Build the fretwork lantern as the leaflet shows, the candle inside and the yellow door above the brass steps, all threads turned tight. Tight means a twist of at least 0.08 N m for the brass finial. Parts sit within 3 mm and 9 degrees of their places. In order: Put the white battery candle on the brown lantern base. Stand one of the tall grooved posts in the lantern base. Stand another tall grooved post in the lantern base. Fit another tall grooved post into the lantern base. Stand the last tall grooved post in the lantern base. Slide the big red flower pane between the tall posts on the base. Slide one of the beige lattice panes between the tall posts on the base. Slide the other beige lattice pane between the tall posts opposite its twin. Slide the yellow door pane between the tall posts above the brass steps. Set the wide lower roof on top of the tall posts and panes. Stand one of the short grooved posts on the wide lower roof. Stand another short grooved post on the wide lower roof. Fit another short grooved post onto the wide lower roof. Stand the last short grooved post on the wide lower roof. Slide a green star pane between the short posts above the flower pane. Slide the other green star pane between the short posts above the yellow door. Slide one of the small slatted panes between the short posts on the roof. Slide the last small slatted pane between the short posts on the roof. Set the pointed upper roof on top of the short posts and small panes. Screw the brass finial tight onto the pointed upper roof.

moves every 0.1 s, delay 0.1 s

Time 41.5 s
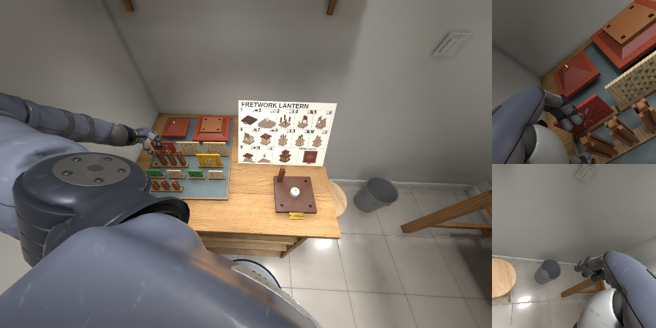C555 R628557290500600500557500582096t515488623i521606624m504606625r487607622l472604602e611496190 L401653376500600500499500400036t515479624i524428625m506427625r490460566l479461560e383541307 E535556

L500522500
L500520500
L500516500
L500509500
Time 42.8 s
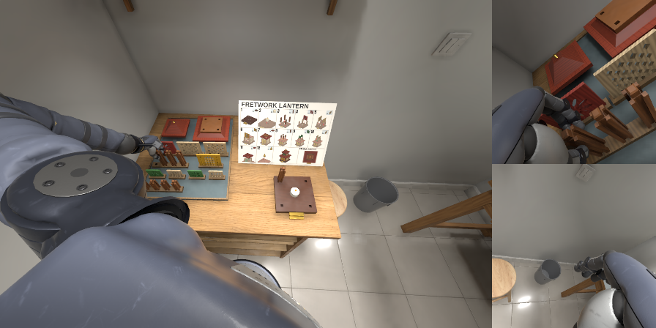C555 R628557290500600500557500582096t515488623i521606624m504606625r487607622l472604602e611496190 L401664376500600500499500400017t515470624i524437625m506437626r490460566l479461560e386549312 E535556

Lt502478492i498511496m499511495l501500497
L500499500t502480493i498510497r500500497
L500493500t502479492i499511496m500511495r500500497l501499497
L500485500t502479493i499511497r500500497
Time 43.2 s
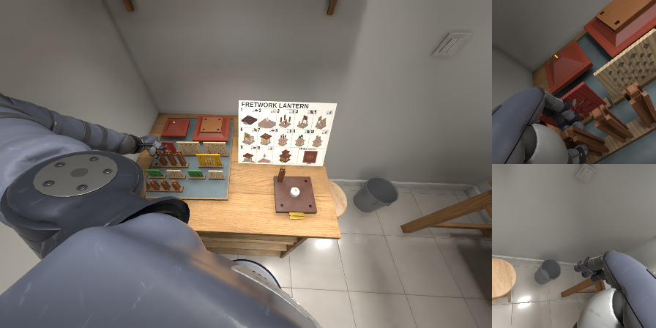C555 R628557290500600500557500582096t515488623i521606624m504606625r487607622l472604602e611496190 L401664376500600500499500400014t515468623i523439625m506439625r490460563l479461557e386549312 E535556

L500476499t502480493i499510497r500500497l500500498
L500468499t502481493m499510496r500500497l500500498
L501458500t502483494i498508497l500500498
L503450501t501484495i498507497m499509497r500499498l500499498
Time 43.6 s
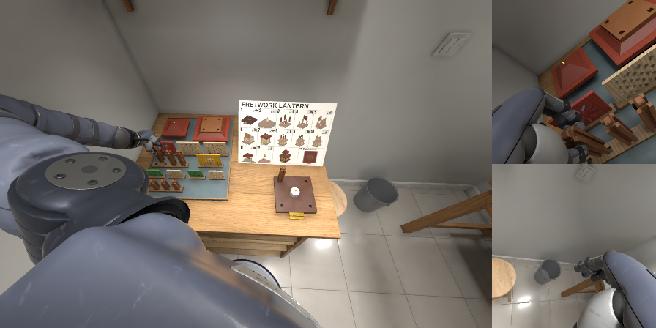C555 R628557290500600500557500582096t515488623i521606624m504606625r487607622l472604602e611496190 L401654376500600500499500400014t515468624i524440625m507439625r491460559l479461554e383542307 E535556

L505446502t501486496m499508497
L509446504i499507498r499499499l500499499
L514448507t501486496i499506498m500507497r499499499l500499499
L520452510
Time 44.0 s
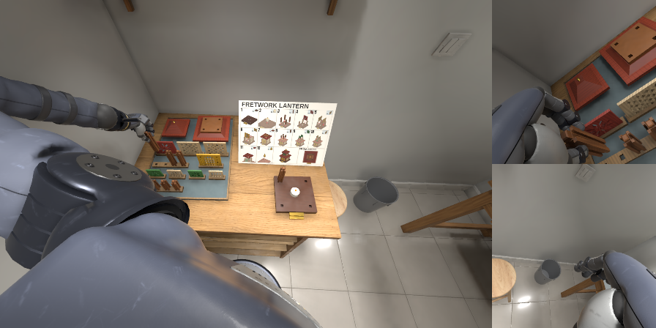C555 R628557290500600500557500582096t515488623i521606624m504606625r487607622l472604602e611496190 L403632377500600500499500400014t515469624i523439625m506440625r490459557l479460552e385524303 E535556

L527466513e522468512
L534482516t501486496r500499499
L542497517
L548506516
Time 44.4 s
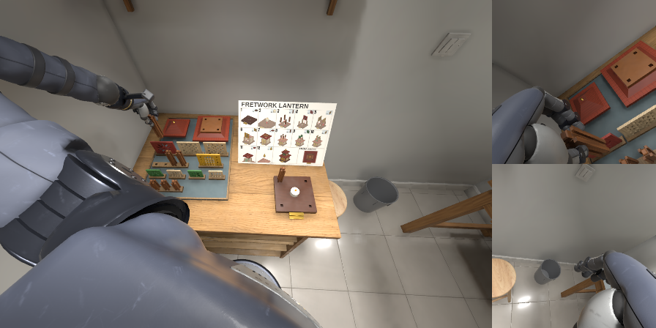C555 R628557290500600500557500582096t515488623i521606624m504606625r487607622l472604602e611496190 L414617382500600500499500400014t515469624i523439625m506440625r490458557l478459551e393511308 E535556

L551510510
L552511505r500499499l500499500
L553511501
L554511499t501487496
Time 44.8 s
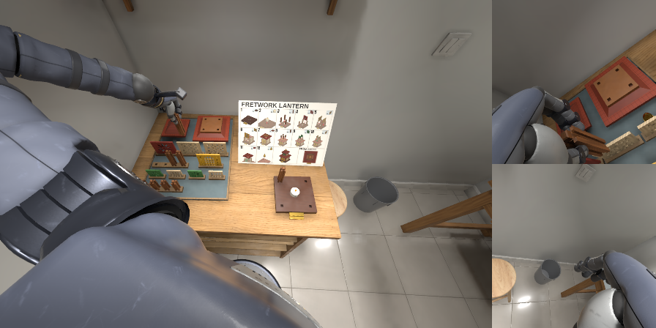C555 R628557290500600500557500582096t515488623i521606624m504606625r487607622l472604602e611496190 L436621387500600500499500400014t515469624i523439625m506440625r490458556l478458551e393522316 E535556

L553512497
L552512496
L551512494
L552512492t501486495
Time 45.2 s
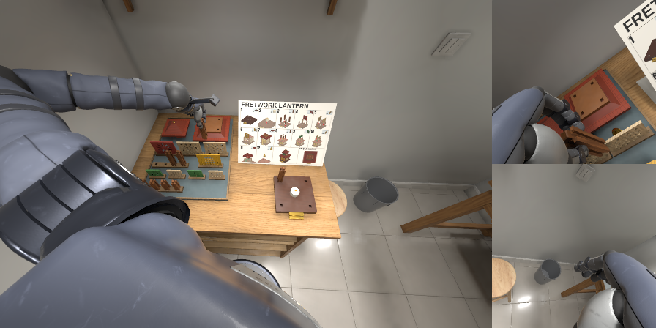C555 R628557290500600500557500582096t515488623i521606624m504606625r487607622l472604602e611496190 L458626386500600500499500400014t515469624i523439625m506440625r490457556l478458551e392552321 E535556

L553512491
L554511489
L554511488t501484495i499507498m499508496
L553511487t501483495i499508498m499509496
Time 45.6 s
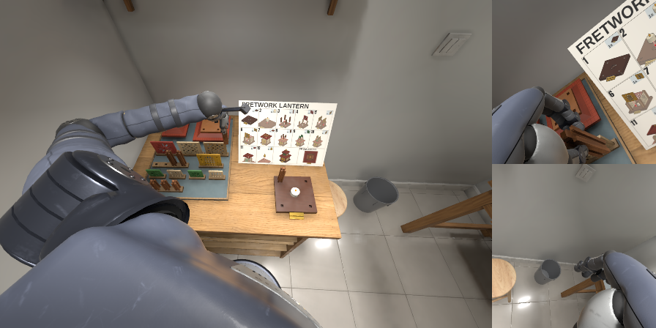C555 R628557290500600500557500582096t515488623i521606624m504606625r487607622l472604602e611496190 L481631382500600500499500400014t515469623i523439625m506439625r490457556l478458551e406583325 E535556

L552511486t501482494
L551511485
L551511485t501483494
L551510484t501484495
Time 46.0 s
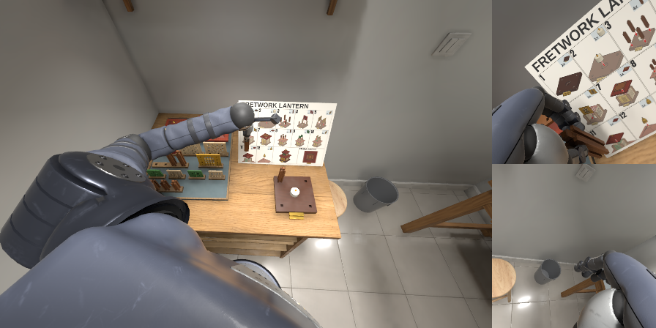C555 R628557290500600500557500582096t515488623i521606624m504606625r487607622l472604602e611496190 L503636376500600500499500400014t515468624i523439625m506440625r490457556l478458551e426598328 E535556

L551510483e546515502
L551510482
L550509482t500485496i499507498m500508497
L550510481t500486496i499506498m500507497
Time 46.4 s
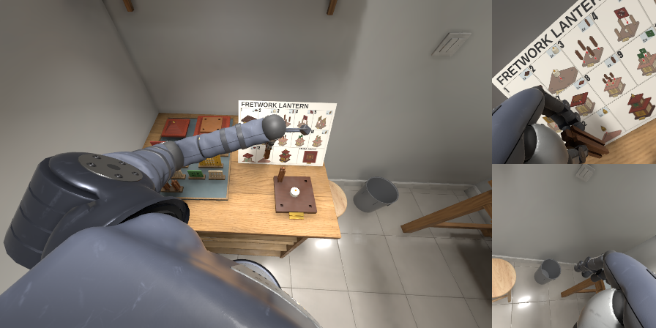C555 R628557290500600500557500582096t515488623i521606624m504606625r487607622l472604602e611496190 L525640369500600500499500400014t515469624i523440625m506440625r490457556l478458551e447606329 E535556

L549509481
L549509480501501499500t501487496i500505498e545502492
L549511480t501488496m500507497e544500490
L548513480e545500487
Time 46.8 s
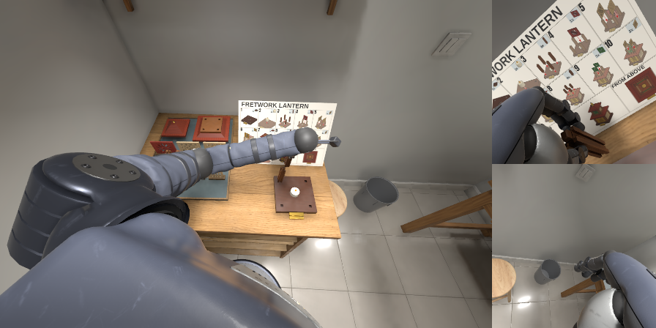C555 R628557290500600500557500582096t515488623i521606624m504606625r487607622l472604602e611496190 L547644361500600500499500400014t514469624i523440625m506439625r490457556l478458551e467609325 E535556

L543519482e541500485
L536523485t501486496
L523524490t501485495i499506498m499508496
L510520495t501484495
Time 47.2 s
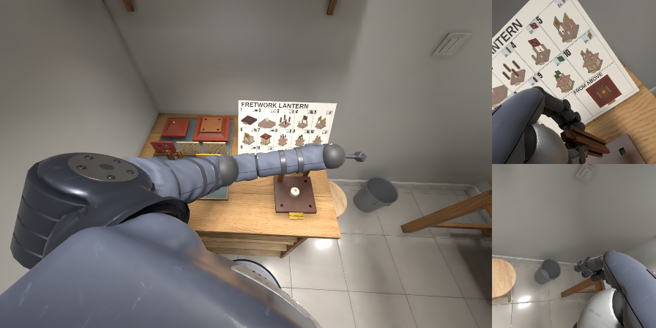C555 R628557290500600500557500582096t515488623i521606624m504606625r487607622l472604602e611496190 L566652354500600500498500400014t514469624i524440625m506439625r490457556l478458551e484609319 E535556

L502512499
Li499507498
Lt502483495m500509497
hold
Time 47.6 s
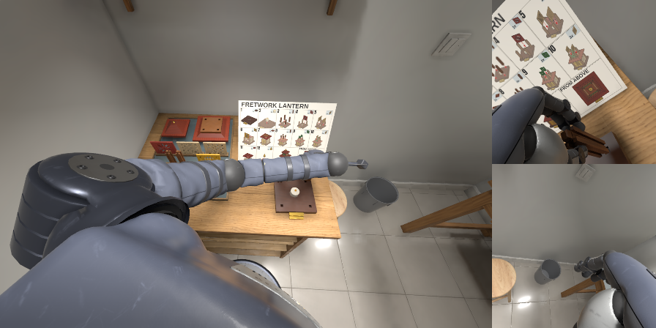C555 R628557290500600500557500582096t515488623i521606624m504606625r487607622l472604602e611496190 L569658353500600501498501400014t514469624i524440625m506439625r490457556l478458551e487609317 E535556

L500501500
L500504501499499500500t501485495m500509496
L499507501499498500500t501486496i498506498m500508496
L499508501t501487496
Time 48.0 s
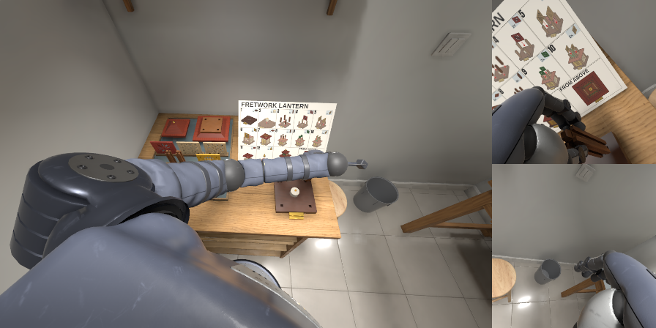C555 R628557290500600500557500582096t515488623i521606624m504606625r487607622l472604602e611496190 L568659353500600500499500400014t515468624i524440625m506439626r490457556l478458551e487609317 E535556

L500509500t501488496m499507497
L500509500
L500509500
Lt501486496
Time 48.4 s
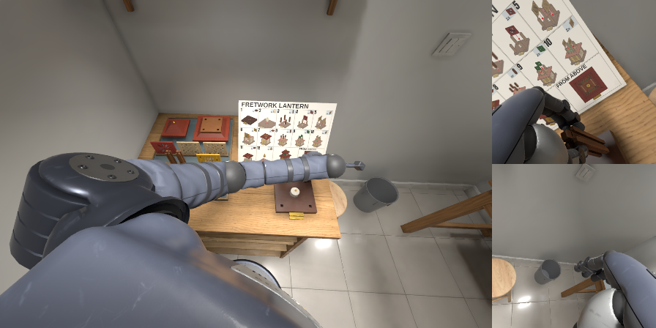C555 R628557290500600500557500582096t515488623i521606624m504606625r487607622l472604602e611496190 L568662353500600500500500400014t515469624i523439625m506439625r490457556l478458551e488610315 E535556

Lt501485496m500508497
Lt501484495i499507498
hold
Lt501489496i500505498m500506497
Lt500496499i500502499m500502499
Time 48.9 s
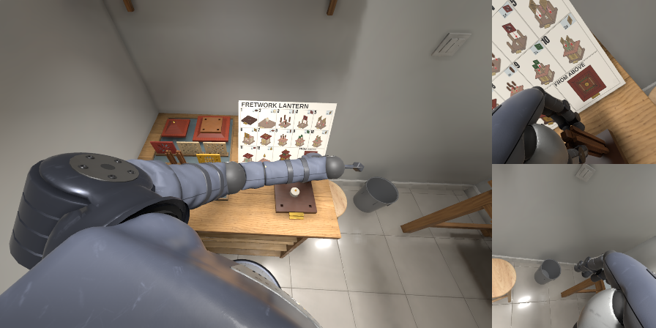C555 R628557290500600500557500582096t515488623i521606624m504606625r487607622l472604602e611496190 L568664353500600500500500400014t515469624i523439625m506439625r490457556l478458551e488610315 E535556

Lt500501500i500499500m500499500
Lt500502500i499498500m500498500
Lt500503500i500497500m500497500
Lt500504500i500496500m500496500
Lt500504500i500494500m500494500r500502504l501502503
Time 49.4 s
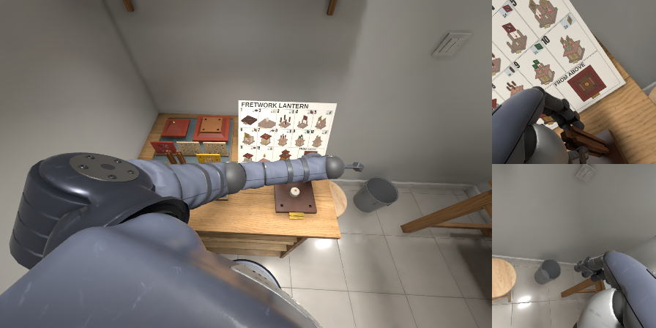C555 R628557290500600500557500582096t515488623i521606624m504606625r487607622l472604602e611496190 L568664353500600500500500400019t514471624i523437625m506437625r490457556l478458551e488610315 E535556

L500500500i500495500r500501503l500501503
Lr500502506l500501504
Lr500501504l500501502
L500498500l500500502
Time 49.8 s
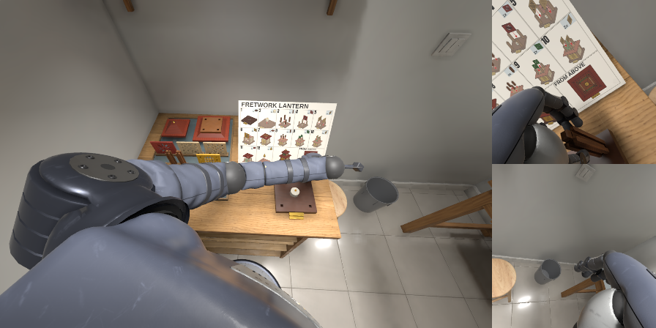C555 R628557290500600500557500582096t515488623i521606624m504606625r487607622l472604602e611496190 L568664353500600500500500400029t514475624i523431625m506431625r490459560l478459554e488610315 E535556

L500490500t501501501r500500502l501502503
L500479500r500500502
L500471500r500500502l501501503
L498468500t500503500i500497500m500497500r500500502e499493510
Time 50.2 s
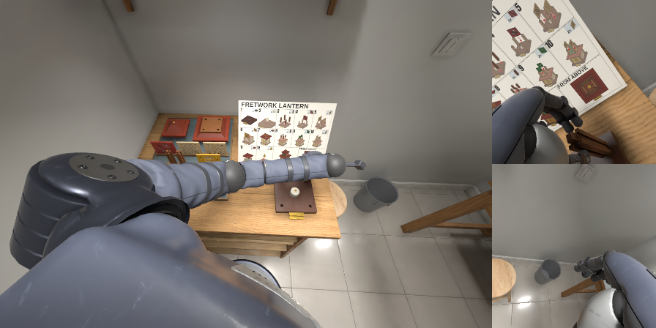C555 R628557290500600500557500582096t515488623i521606624m504606625r487607622l472604602e611496190 L568659353501600500500500400030t515476624i523431625m506431625r490460564l479461558e488610316 E535556

L490472501r500500502e491495512
L479478503
L464486506500500499500
L452493508500500498500
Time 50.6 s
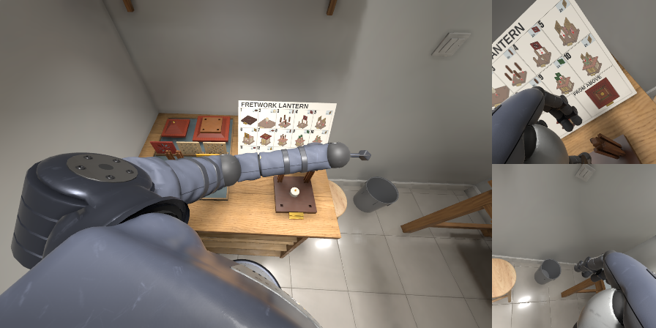C555 R628558290500600500557500582096t515488623i521606624m504606625r487607622l472604602e611496190 L564647354501600500500500400035t515479625i523428625m506428625r490460566l479461559e483608320 E535556

L446498508500500498500
L445499508500500498500e445504506
L446500508499500498500e444499505
L447500508e444496502
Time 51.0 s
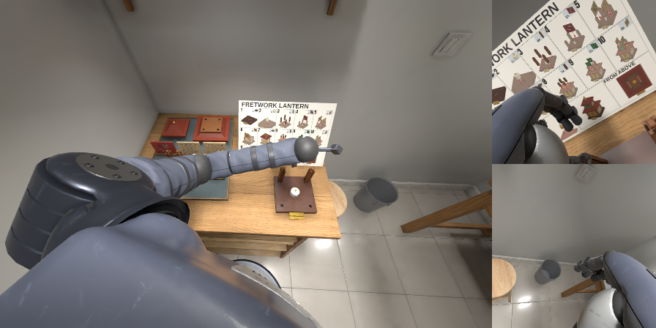C555 R628557290500600500557500582096t515488623i521606624m504606625r487607622l472604602e611496190 L543645357504600500500500400036t515479625i523428625m506428625r490460566l479461559e461611323 E535556

L447500508500500499500e444492499
L446500508500500498500e443488497
L445500508500500498500e442484496
L445500507500500498500e444479494
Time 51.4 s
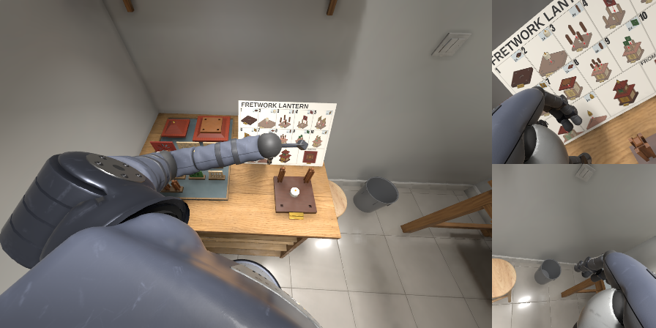C555 R628558290500600500557500582096t515488623i521606624m504606625r487607622l472604602e611496190 L519645360507600500500500400036t515479625i523428625m506428625r490460566l479461559e436608323 E535556

L446500507e445472493
L446500508500500498500e446464493
L446501509
L446500508499500498500
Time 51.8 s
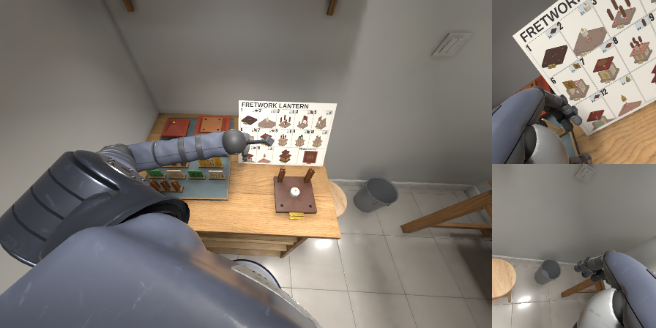C555 R628557290500600500557500582096t515488623i521606624m504606625r487607622l472604602e611496190 L496645364509600500500500400036t515479625i523428625m506428625r490460566l479461559e412596320 E535556

L446500508500500498500
L446500508500500498500
L446500508500500498500
L446499509500500498500
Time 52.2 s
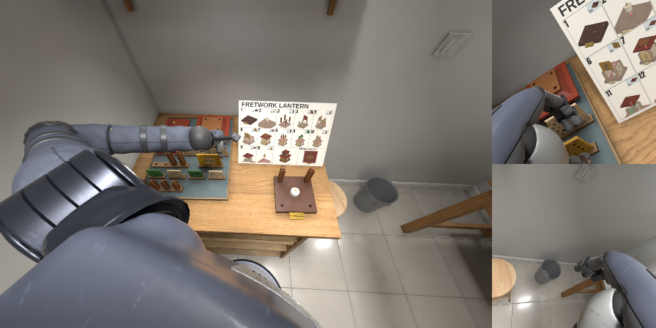C555 R628557290500600500557500582096t515488623i521606624m504606625r487607622l472604602e611496190 L473645367513599500500500400036t515479625i523428625m506428625r490460566l479461559e394572318 E535556

L447499508e505417514
L448499508500500498500
L446499509500500498500
L445500508499500498500
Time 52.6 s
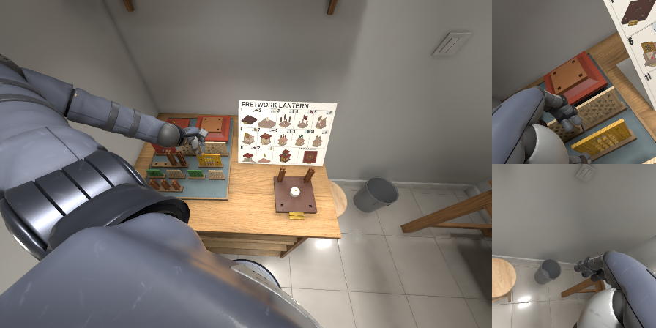C555 R628557290500600500557500582096t515488623i521606624m504606625r487607622l472604602e611496190 L450645371515599500499501400036t515479625i523428625m506428625r490460566l479461559e393538322 E535556

L445500507500500498500
L446500507500500498500
L451504507
L456508506500500499500
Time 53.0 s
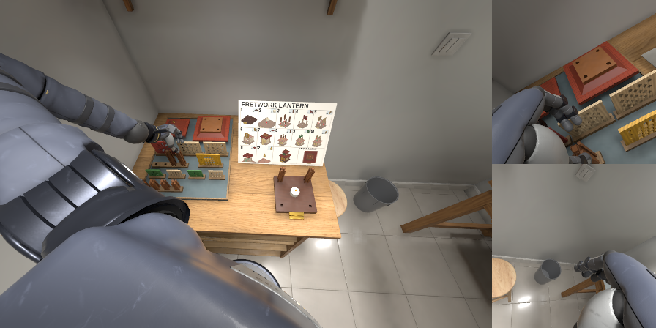C555 R628557290500600500557500582096t515488623i521606624m504606625r487607622l472604602e611496190 L427645374519598500499500400036t515479625i523428625m506428625r490460566l479461559e392530318 E535556

L469513503500500499500
L482516502
L492513501
hold
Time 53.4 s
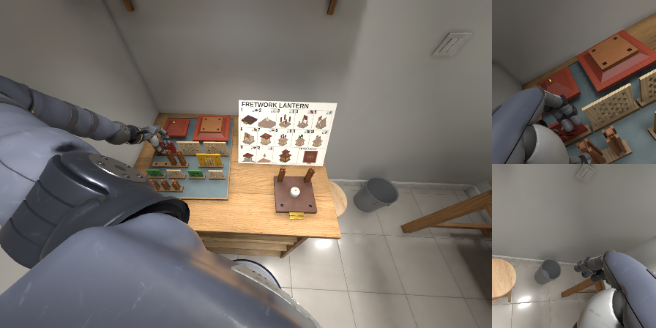C555 R628557290500600500557500582096t515488623i521606624m504606625r487607622l472604602e611496190 L413650376520598500499500400036t515479625i523428625m506428625r490460566l479461559e387536312 E535556

hold
hold
hold
L499500499
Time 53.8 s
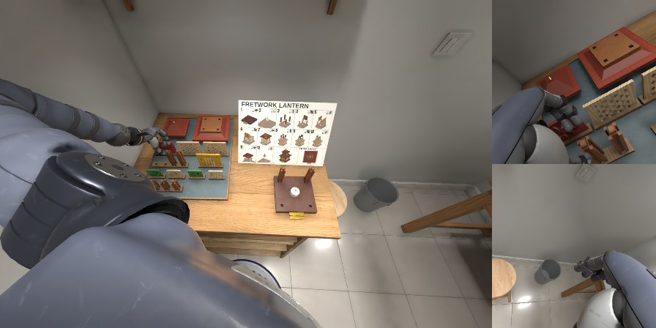C555 R628557290500600500557500582096t515488623i521606624m504606625r487607622l472604602e611496190 L412651376520598500499500400036t515479625i523428625m506428625r490460566l479461559e387537312 E535556

L499503500
L499510500
L499517500
L500521500
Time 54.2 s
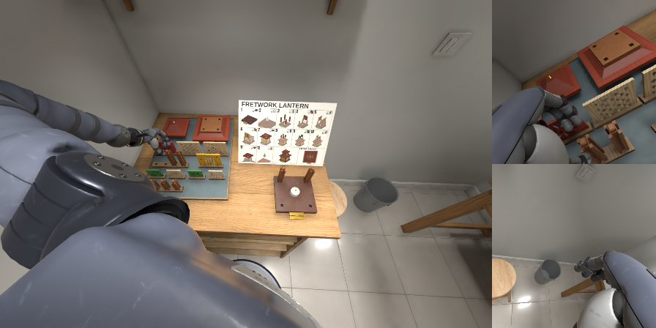C555 R628557290500600500557500582096t515488623i521606624m504606625r487607622l472604602e611496190 L412653376520598500499500400036t515479625i523428625m506428625r490460566l479461559e387539313 E535556

Re501500500 L500521500e499521501
L500517500e498518500
Re501502500 L500514501e500516500
L500510500e501510501
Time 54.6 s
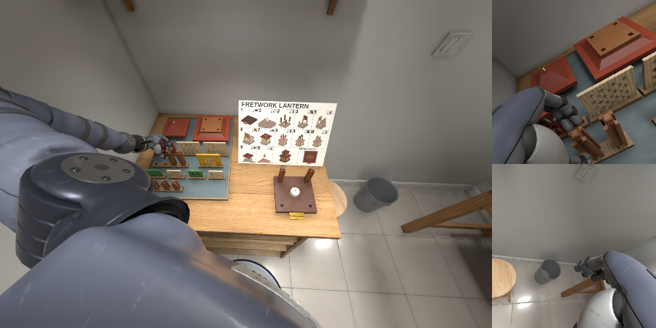C555 R628557290500600500557500582096t515488623i521606624m504606625r487607622l472604602e611496190 L412661376520598500499500400036t515479625i523428625m506428625r490460566l479461559e387547314 E535556

L501503501e501504502
Le501501501
Lt500497500i500501500m500502500
Lt500489500i500509500m500510500
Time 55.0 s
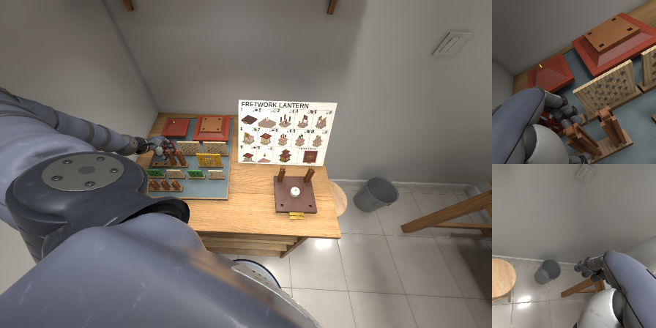C555 R628557290500600500557500582096t515488623i521606624m504606625r487607622l472604602e611496190 L412664376520598500499500400036t515479625i523428625m506428625r490460566l479461559e387549314 E535556

Lt500488500i500511500m500511500
Lt500495500i500507500m500505500
Lt500496500i500504500m500503500
Lt501493498i500502499m500504498r500500499
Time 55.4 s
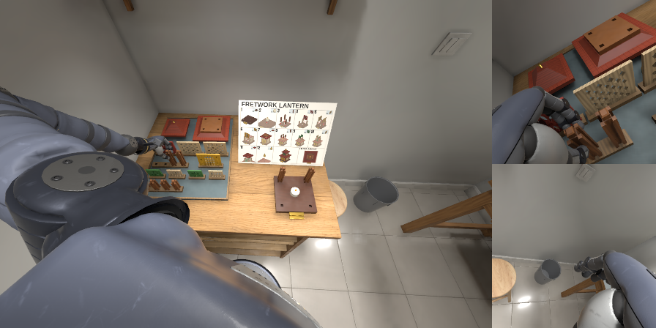C555 R628557290500600500557500582096t515488623i521606624m504606625r487607622l472604602e611496190 L412664376520598500499500400018t515470625i523437625m506437626r490460566l479461559e387549314 E535556

Lt502484495i499505498m500508497r500500497l500500498
Lt502480492i499508497m500510495
Lt501483494i499507498m499509496r500500497l501500497
L500495499i499508498m499510496r500500497
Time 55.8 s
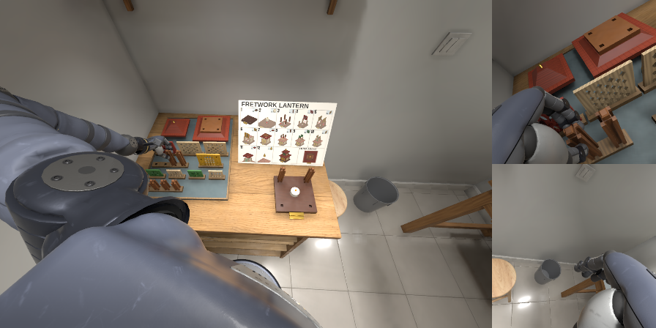C555 R628557290500600500557500582096t515488623i521606624m504606625r487607622l472604602e611496190 L412664376520598500499500400014t515467624i523438625m507438625r490460564l479461558e387549314 E535556

L500488499t501483494r500500497l501499497
L500479498r500500497
L501470498
L503462491t501484495r500499497l500500498
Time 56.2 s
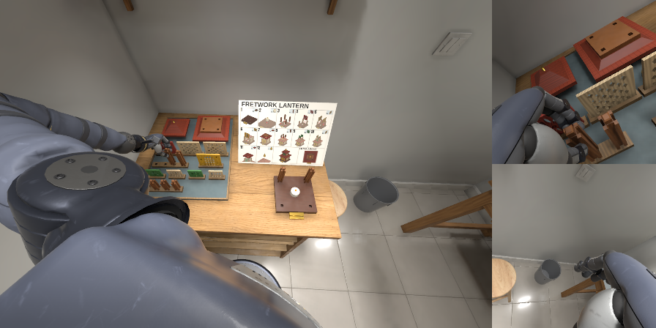C555 R628557290500600500557500582096t515488623i521606624m504606625r487607622l472604602e611496190 L412659376520598500499500400014t515467624i523438625m506438625r490460560l479460555e385546311 E535556

L507457482t501485495l500500498
L511461470i499507498m500509497
L515471460r499499498l500499499
L523483457t501486496
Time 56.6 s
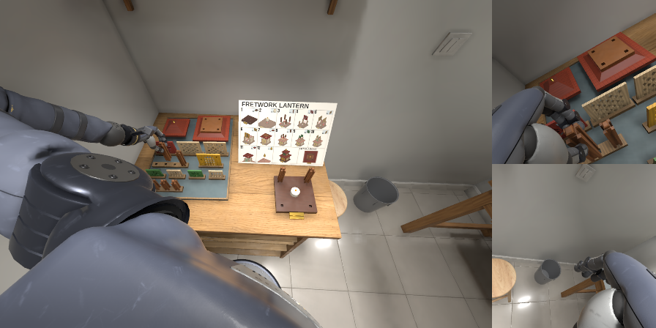C555 R628557290500600500557500582096t515488623i521606624m504606625r487607622l472604602e611496190 L414642368519598500499500400014t515467624i523438625m506438625r491459558l479460552e384530304 E535556

L531493459t501487496i499506498m499508496r499499499l500499499
L539500464r500498499l500499499
L543504469t501487496i499505498m499507497
L547506473
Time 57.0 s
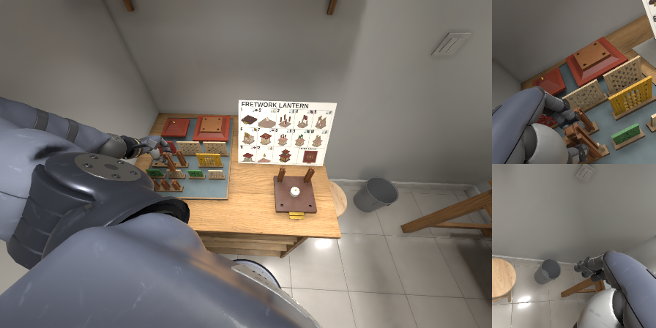C555 R628557290500600500557500582096t515488623i521606624m504606625r487607622l472604602e611496190 L427638351519598500499501400014t515468624i523438625m506438625r490458556l478459551e384524300 E535556

L548507475t501486496i499506498m500508497
L549508476t501485495
L549510478
L550510480
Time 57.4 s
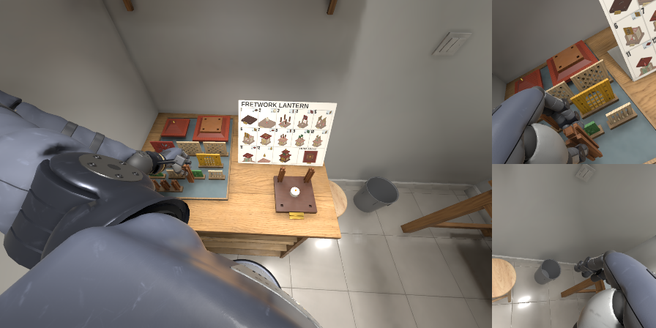C555 R628557290500600500557500582096t515488623i521606624m504606625r487607622l472604602e611496190 L447641340519598500499500400014t515468624i523438625m506438625r490457556l478458551e385534309 E535556

L550509482
L551509483
L551509484
L552508486
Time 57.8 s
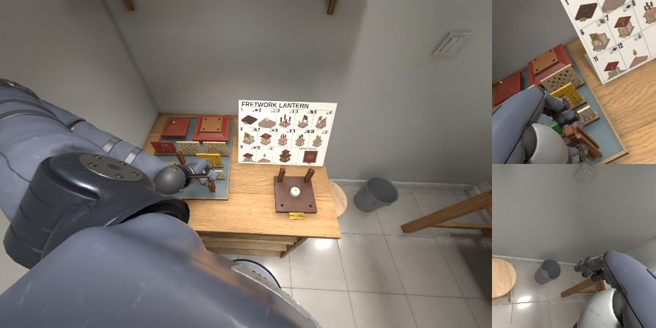C555 R628557290500600500557500582096t515488623i521606624m504606625r487607622l472604602e611496190 L469645331519598500499500400014t515467624i523438625m507438625r490457556l478458551e392556321 E535556

L552508487e543553523
L553507489
L554506491
L554506492
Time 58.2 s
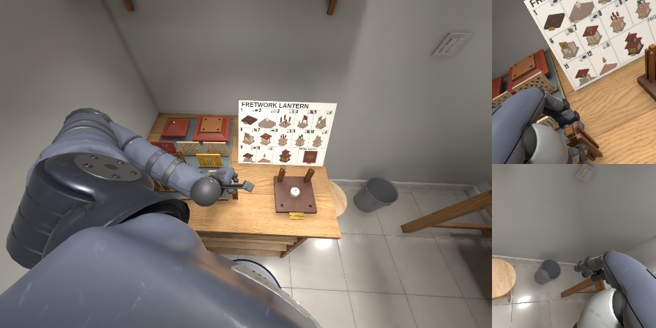C555 R628557290500600500557500582096t515488623i521606624m504606625r487607622l472604602e611496190 L492649326520598500499500400014t515467624i523438625m507438625r490457556l478458551e410580331 E535556

L554506493e554534507
L554505495500501499500e554527505
L554504497e553522502
L552505499e551519499
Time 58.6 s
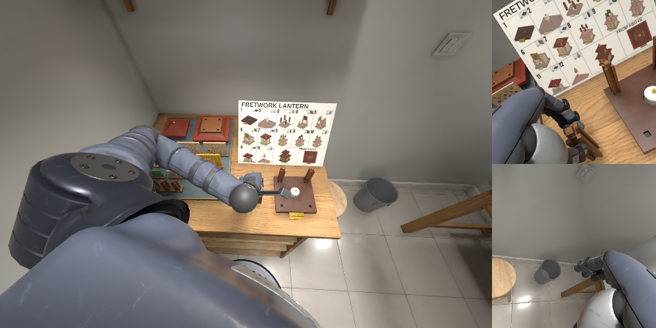C555 R628557290500600500557500582096t515488623i521606624m504606625r487607622l472604602e611496190 L515651323520598500498500400014t515467624i523438625m507438625r490457556l478458551e433595334 E535556

L549508499e547515496
L537511500e535511495
L522514500
L509511500t500487496
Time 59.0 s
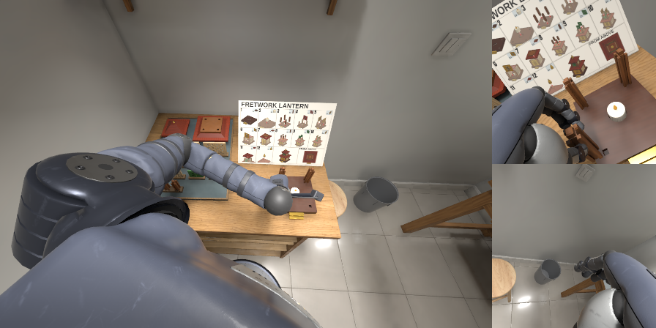C555 R628557290500600500557500582096t515488623i521606624m504606625r487607622l472604602e611496190 L535655323520598500498500400014t515467624i523438625m507438625r490457556l478458551e452602333 E535556

Lt500491497i500504499m499507497
L499501500
Lt500490497
Lt500488497
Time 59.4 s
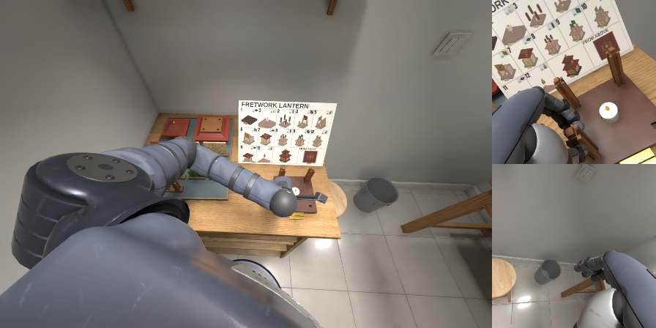C555 R628557290500600500557500582096t515488623i521606624m504606625r487607622l472604602e612496190 L538658323520598500498500400014t515468624i523438625m506439625r490457556l478458551e455603332 E535556

L499502501501500500500i500505499
L499505502502500500500
L499508502502500500500t501489497i499504499
L499509500t501490497m500506498
